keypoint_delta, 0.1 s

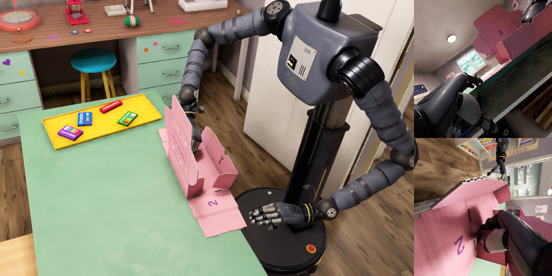R -20 983 1066, -45 77 -44, 70 0 -71, 0, tips 22 47 120, 20 60 125, 4 52 122, -12 54 122, -28 56 109. L 257 1029 798, -71 70 -10, 69 72 10, 96, tips 15 12 123, 21 -106 124, 4 -106 125, -12 -107 122, -28 -104 102. Base. Camera 1853, 5 64 76, 100 -7 0

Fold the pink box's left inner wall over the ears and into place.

R502514499504504501505505502t499529481i499476489m500496498r500500500l500500500 L499537501488495497497488497t500501500m500500500r500500500l500500500
